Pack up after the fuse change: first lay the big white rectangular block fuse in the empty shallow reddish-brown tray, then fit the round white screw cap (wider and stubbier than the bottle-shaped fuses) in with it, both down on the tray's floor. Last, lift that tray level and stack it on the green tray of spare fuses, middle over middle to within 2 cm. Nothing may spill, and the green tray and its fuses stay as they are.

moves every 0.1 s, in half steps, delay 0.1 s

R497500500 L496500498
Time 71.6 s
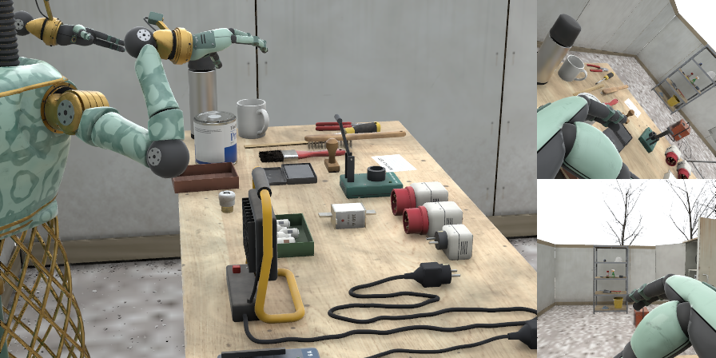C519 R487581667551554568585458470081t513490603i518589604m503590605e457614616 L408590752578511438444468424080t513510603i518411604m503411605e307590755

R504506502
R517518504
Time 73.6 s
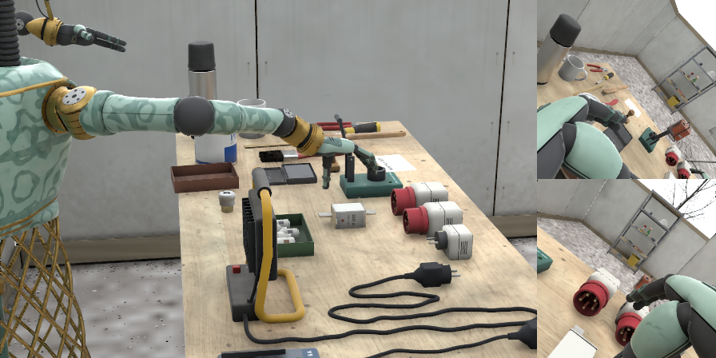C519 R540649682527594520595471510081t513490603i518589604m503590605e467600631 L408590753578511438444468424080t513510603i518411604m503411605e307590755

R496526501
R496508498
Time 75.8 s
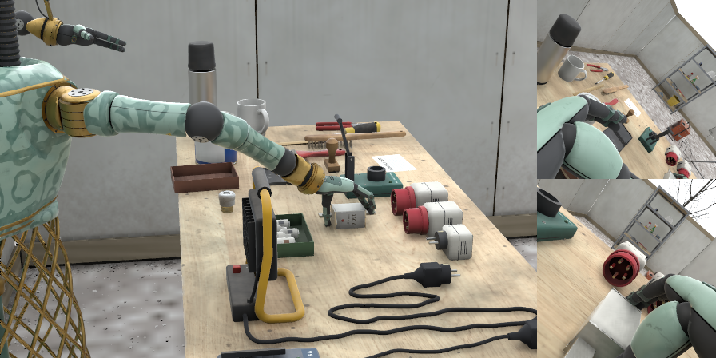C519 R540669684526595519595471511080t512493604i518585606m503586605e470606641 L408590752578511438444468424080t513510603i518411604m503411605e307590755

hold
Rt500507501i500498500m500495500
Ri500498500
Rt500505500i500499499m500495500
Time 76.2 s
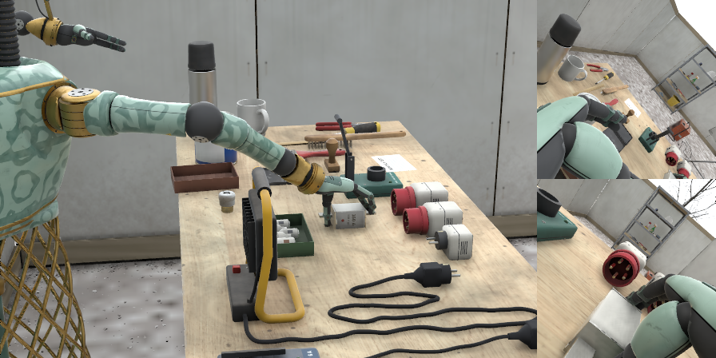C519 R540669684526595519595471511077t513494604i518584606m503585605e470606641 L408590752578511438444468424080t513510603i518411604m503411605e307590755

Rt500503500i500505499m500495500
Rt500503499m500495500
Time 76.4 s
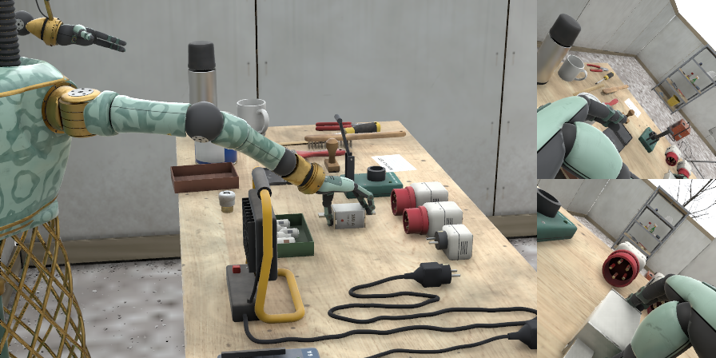C519 R540669684527595519595471511070t513499605i518582607m503581605e470606641 L408590752578511438444468424080t513510603i518411604m503411605e307590755

Rt500504500m500495500
Rt500499500m500495500
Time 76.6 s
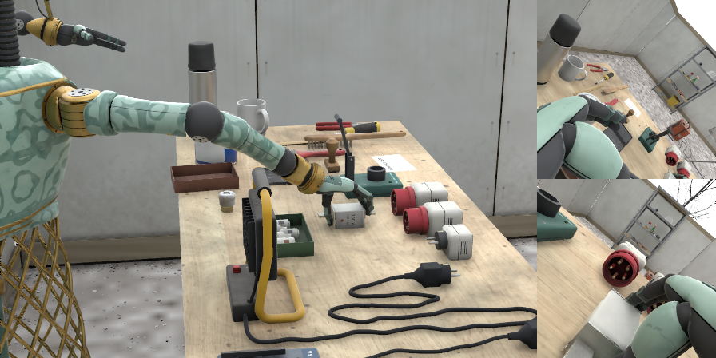C519 R540669684527595519595471511068t513500605i518584606m504578605e470606641 L408590752578511438444468424080t513510603i518411604m503411605e307590755

Rm500495500
Rt500509501i500498501m500498500
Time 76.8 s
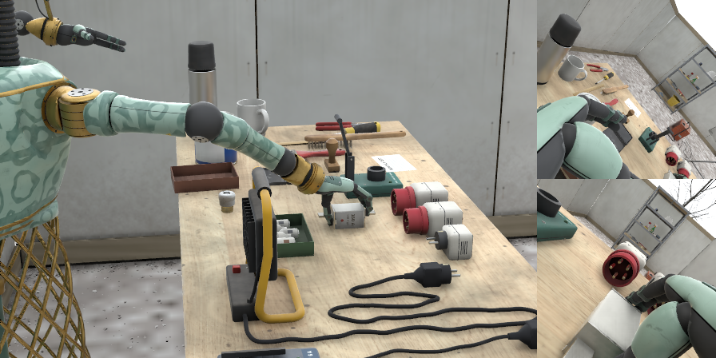C519 R540669683527595519595471511068t513500604i518585605m504575605e470606641 L408590752578511438444468424080t513510603i518411604m503411605e307590755

Rt501523499i500489502m500494499
Rt502535495i499480502m500490498
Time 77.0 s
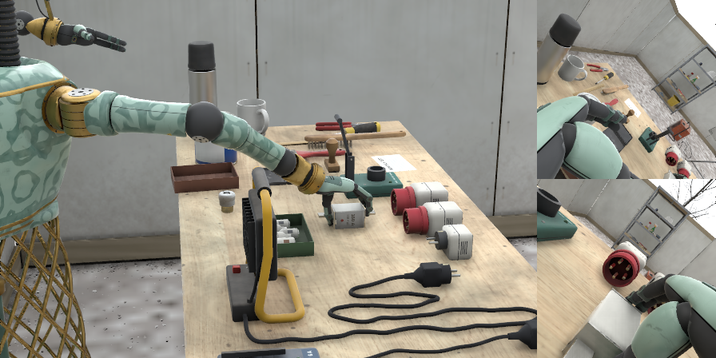C519 R540669684526595519595471511065t513501605i518584606m504575605e470606641 L408590752578511438444468424080t513510603i518411604m503411605e307590755

Rt502535494i499480502m500486498
R496490501t502534493m500483497
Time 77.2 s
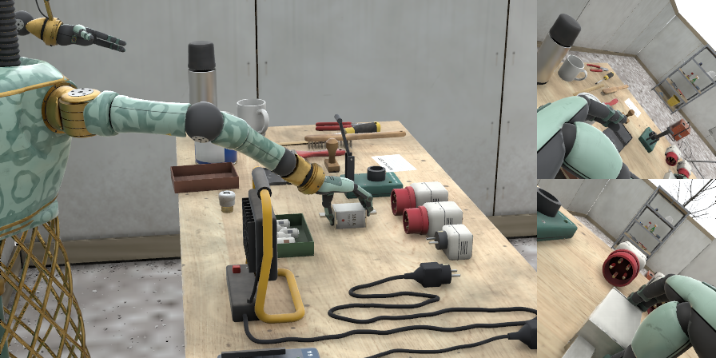C519 R540669683526595519595471511060t513505605i517580607m503576605e470606641 L408590752578511438444468424080t513510603i518411604m503411605e307590755

R496478501i500481501
R493460501t501534493
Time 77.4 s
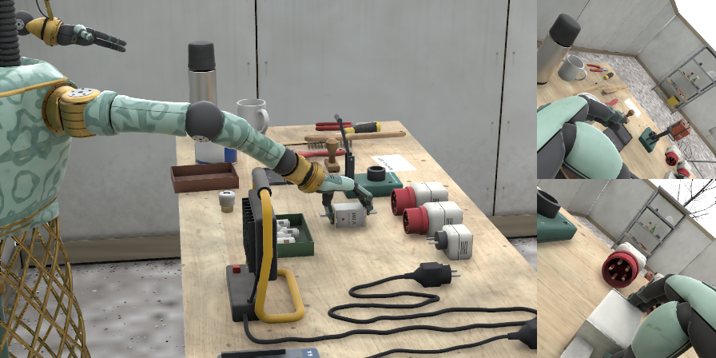C519 R540668684526595518595471511060t513505605i517580607m503575605e470606641 L409590752578511438444468424080t513510603i518411604m503411605e307590755

R488438505m501485498
R469434519
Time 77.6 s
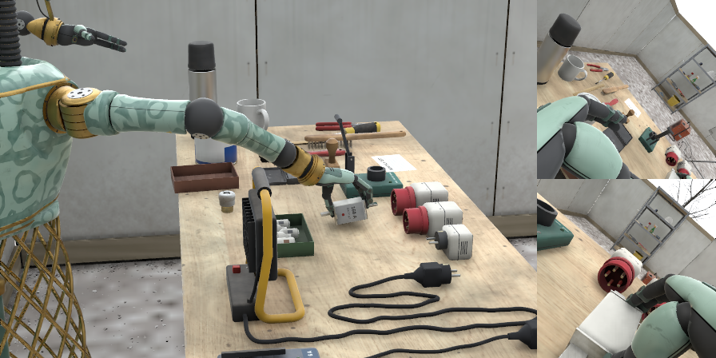C519 R540663684526595518595471511057t513506605i518576607m503574605e469604639 L409590753578511438444468424080t513510603i518411604m503411605e307590755

R442450543t502534493i499487501
R424472562500498500500
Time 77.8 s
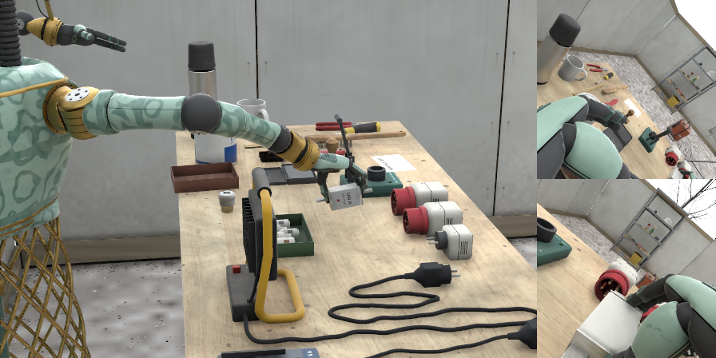C519 R536656687527595519595471511057t512506605i518575607m503574605e468601637 L408590752578511438444468424080t513510603i518411604m503411605e307591755

R416490568
R416500571500498500500
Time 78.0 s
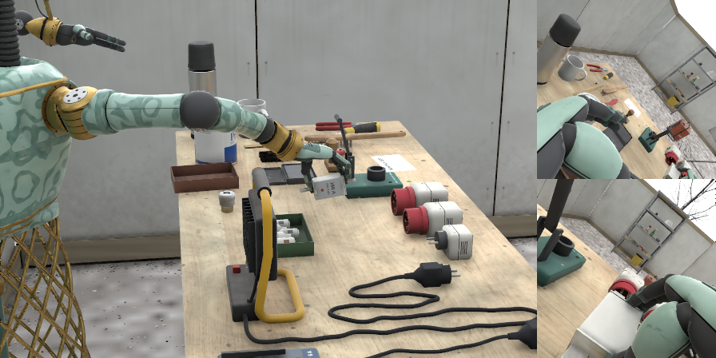C519 R528654694526595519595471512057t512506605i518577607m503574605e468599637 L408590752578511438444468424080t513510603i518411604m503411605e307591755

R418504570e510498547
R416504568501496502500e508498552
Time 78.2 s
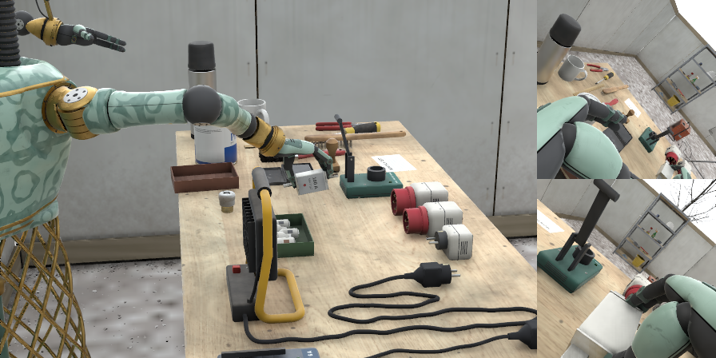C519 R519654703527595518595471512057t512506605i518577607m503575605e469598640 L408590753578511438444468424080t513510603i518411604m503411605e307590755

R415502570
R415500570
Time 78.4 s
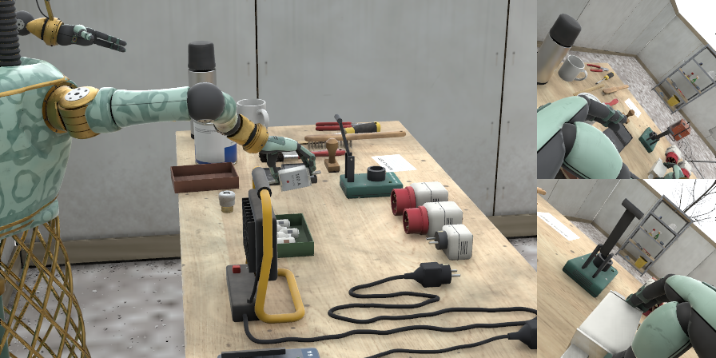C519 R510655711526595519595471514057t512506605i518577607m503575605e470598645 L409590753578511438444468424080t513510603i518411604m503411605e307590755

R416502568500498500500
R416502568500496500500
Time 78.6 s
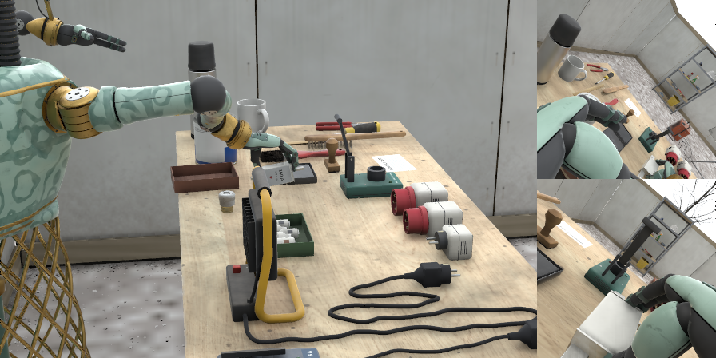C519 R501655719526595519595471514057t512506605i518577607m503575605e470597654 L408590752578511438444468424080t513510603i518411604m503411605e307590755

R416502568 L496500498
R416502568501496502500e478512584
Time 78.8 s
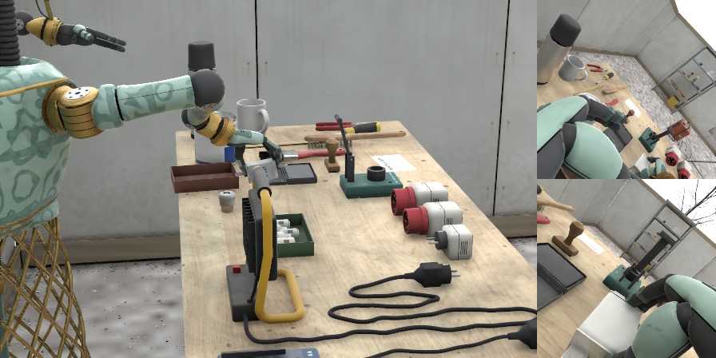C519 R492656727526595519594471515057t512506605i518577607m503575605e470596663 L408590753578511438444468424080t513510603i518411604m503411605e307590755

R416502568
R418502567
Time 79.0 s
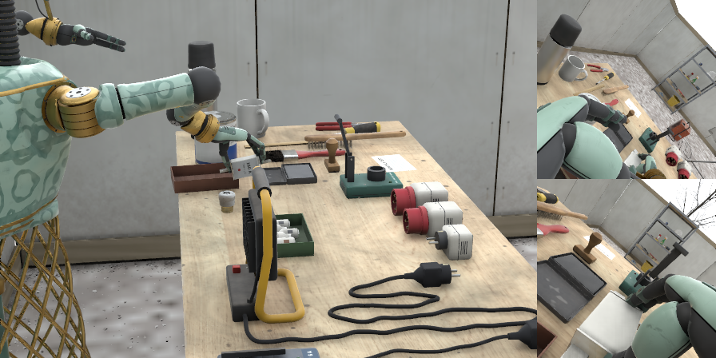C519 R483657735526595519594471516057t512506605i518577607m503575605e467597672 L408590753578511438444468424080t513510603i518411604m503411605e307590755

R419502566500498500500
R421500564500496500500
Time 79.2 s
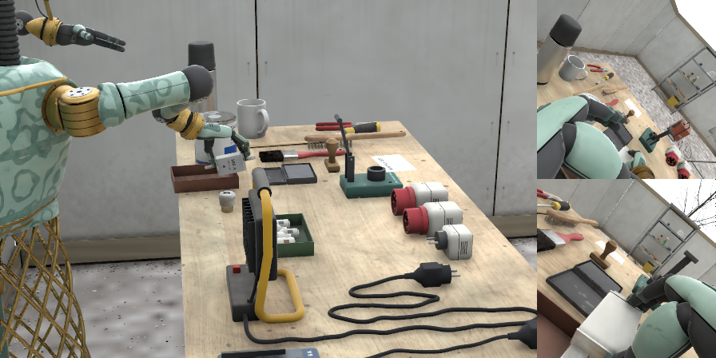C519 R474657743526595520594471516057t512506605i518577607m503575605e463598682 L408590753578511438444468424080t513510603i518411604m503411605e307590755

R427500559
R440500547503498500500
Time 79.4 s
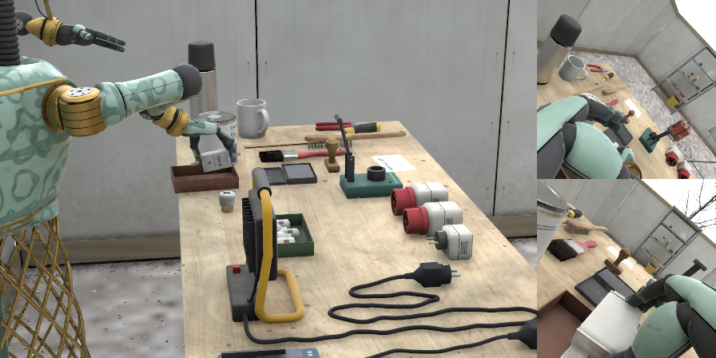C519 R465657750526595519594471517057t512506605i518577607m503575605e457599690 L408590753578511438444468424080t513510603i518411604m503411605e307590755

R458500531
R476500515
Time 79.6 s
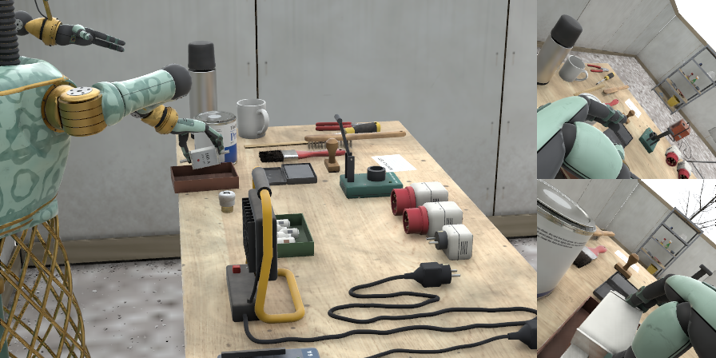C519 R459658756526595520594471518057t512506605i518577607m503575605e451600696 L408590753578511438444468424080t513510603i518411604m503411605e307590755

R491498502
hold
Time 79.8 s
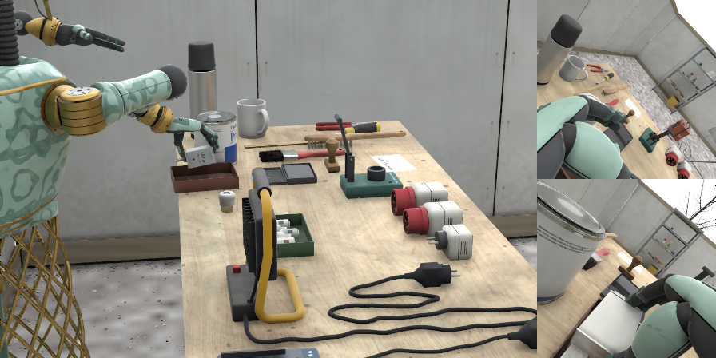C519 R457658757526595520594471518057t512506605i518577607m503575605e449601698 L408590753578511438444468424080t513510603i518411604m503411605e307590755

R502498496
hold
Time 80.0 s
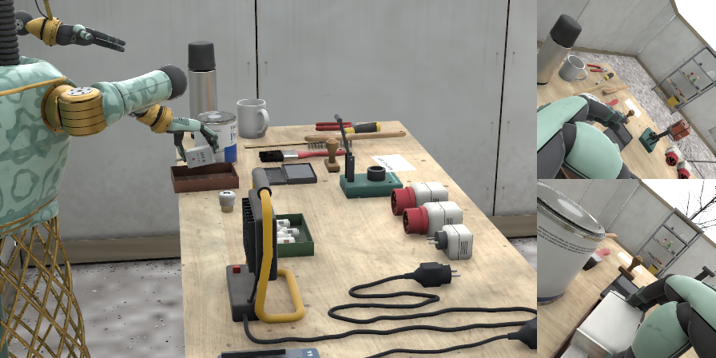C519 R457658757525595521594471518057t512506605i518577607m503575605e449601698 L408590753578511438444468424080t513510603i518411604m503411605e307590755

hold
hold
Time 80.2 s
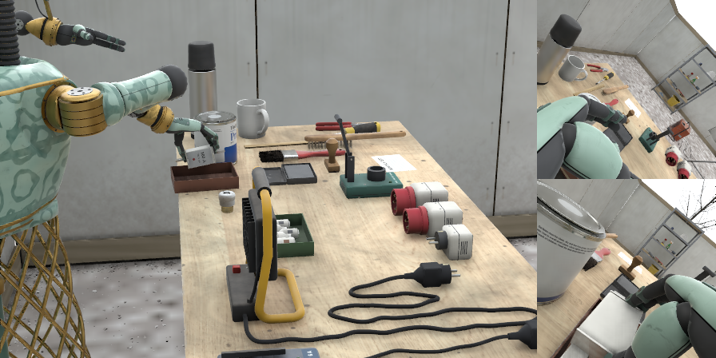C519 R457658757525595521594471518057t512506605i518577607m503575605e449601698 L408590753578511438444468424080t513510603i518411604m503411605e307590755

hold
R502498493
R503498492
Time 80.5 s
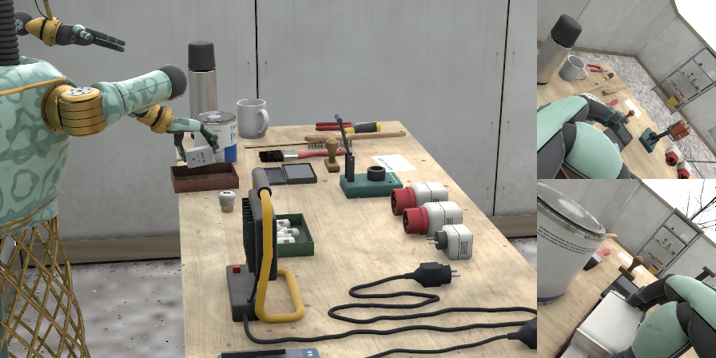C519 R457658757525595520594471518057t512506605i518577607m503575605e449601698 L408590753578511438444468424080t513510603i518411604m503411605e307590755

hold
hold
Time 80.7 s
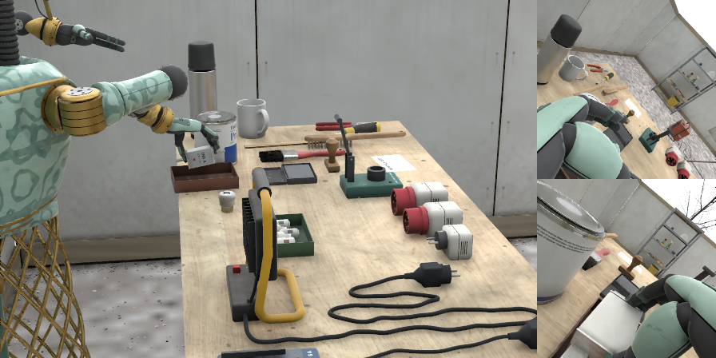C519 R458658757525595521594471518057t512506605i518577607m503575605e449601698 L408590753578511438444468424080t513510603i518411604m503411605e307590755

hold
R500506494506496513500
R502512490513492523500
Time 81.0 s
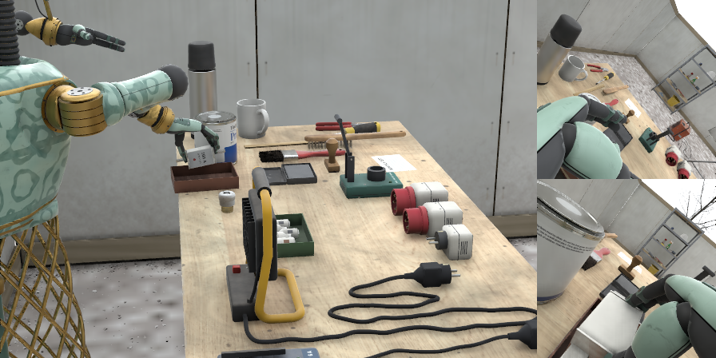C519 R458658757525595521594471518057t512506605i518577607m503575605e449601698 L408590753578511438444468424080t513510603i518411604m503411605e307590755

R504514489515492524500
R503516492513494521500e527516473
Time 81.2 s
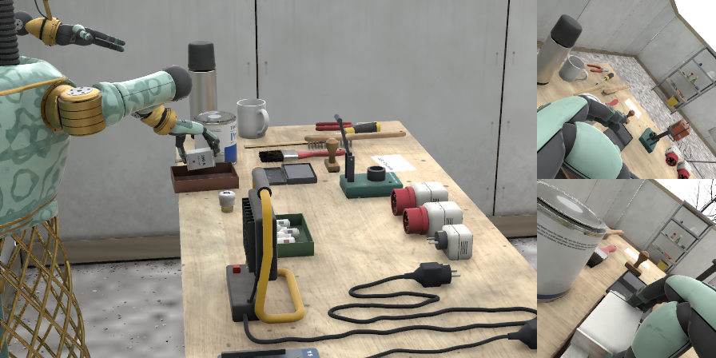C519 R457659757516595526596478520057t512506605i518577607m503575605e453601695 L408590753578511438444468424080t513510603i518411604m503411605e307590755

R500522494506496513500e512522489
R499528496e498522501
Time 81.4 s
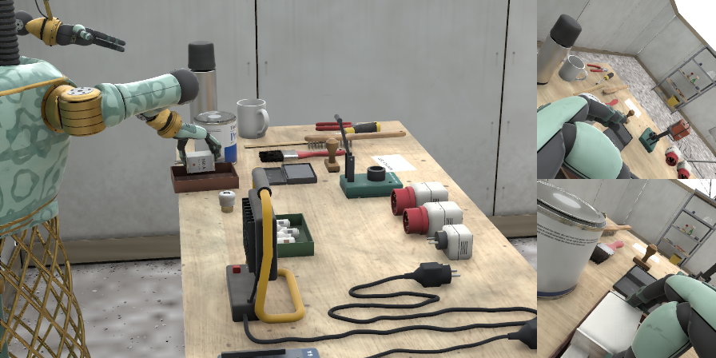C519 R458661756508595531597485521057t512506605i518577607m503575605e456603692 L408590753578511438444468424080t513510603i518411604m503411605e307590755

R499524498
R497516497
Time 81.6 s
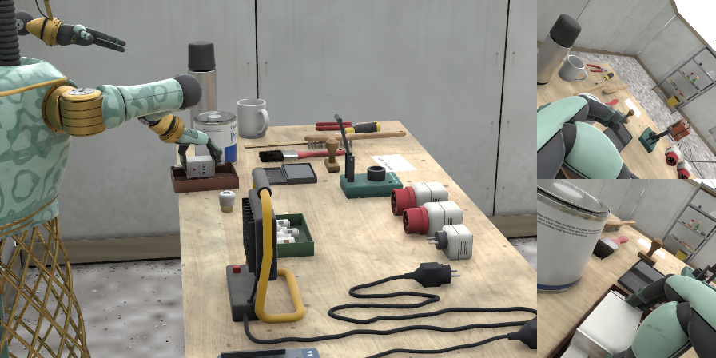C519 R458665756505595531597487522057t512506605i518577607m503575605e456605691 L408590753578511438444468424080t513510603i518411604m503411605e307590755

R499506496
hold
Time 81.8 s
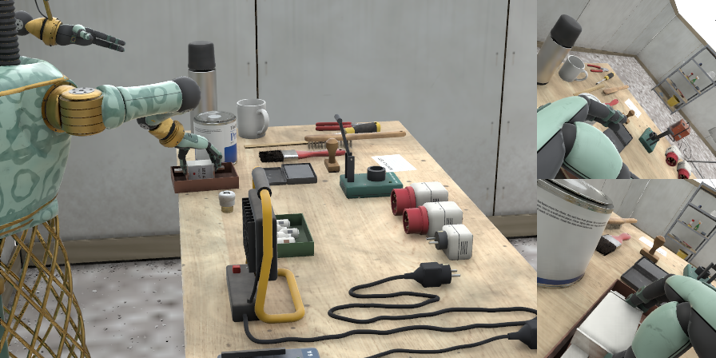C519 R457667757506595531597487522057t512506605i518577607m503575605e456606692 L408590753578511438444468424080t513510603i518411604m503411605e307590755

hold
hold
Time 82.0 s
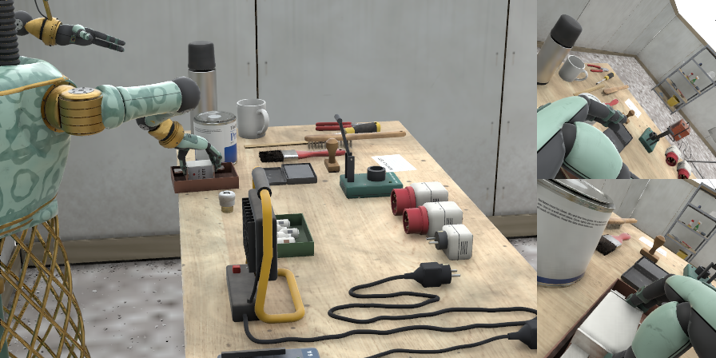C519 R457667756506595531597487522057t512506605i518577607m503575605e456606692 L408590753578511438444468424080t513510603i518411604m503411605e307590755

R502502496t501526496i499489501m501488499
Rt500509500i500496501m501496500
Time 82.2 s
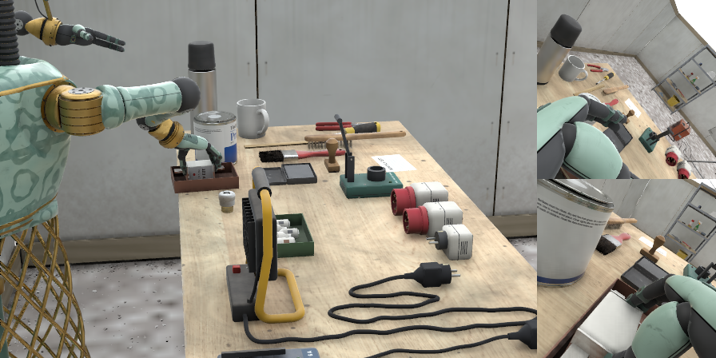C519 R457667756506595531597487522057t512506605i518577607m503575605e456606692 L408590753578511438444468424080t513510603i518411604m503411605e307590755

Rt500499500i500501500m500501500
Rt500498500i500501500m500502500
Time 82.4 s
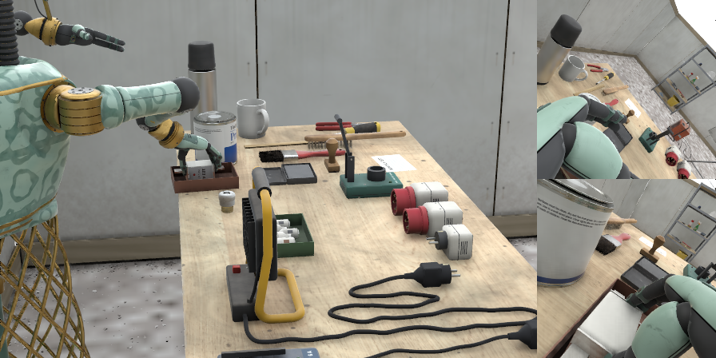C519 R457667756506595531597487522060t512505605i518579607m503575605e456606692 L408590753578511438444468424080t513510603i518411604m503411605e307590755

Rt500498500i500501500m500503500
R499502496t500497500m500504500
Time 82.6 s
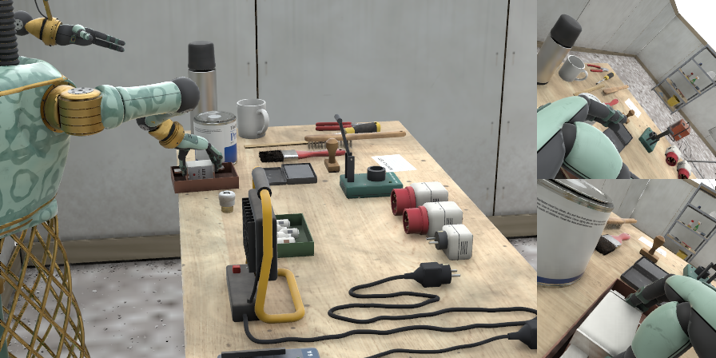C519 R458667756506595531597487522063t513503605i518580607m503577605e456606692 L408590753578511438444468424080t513510603i518411604m503411605e307590755

Rt500487499i499505499m500508500
Rt500490499i499507498
